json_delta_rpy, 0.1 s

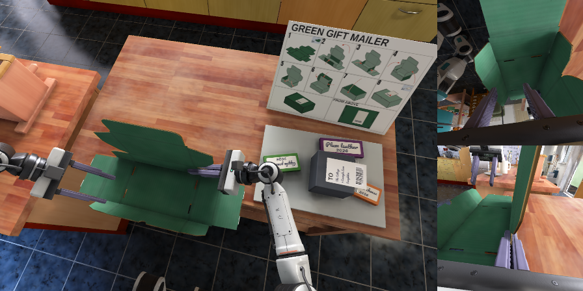R 586 -24 883, -3 92 -39, 100 1 -5, 2. L 457 200 944, 2 -72 -70, 100 1 1, 60. Base. Camera 401 -195 1614, 36 14 -92, 23 -97 -5

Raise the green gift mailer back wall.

{"right": {"grip": 0.00}, "left": {"position": {"x": 9.4, "y": 21.7, "z": -3.0}, "rotation": {"roll": -0.1, "pitch": 0.3, "yaw": 0.7}, "grip": 0.42}}
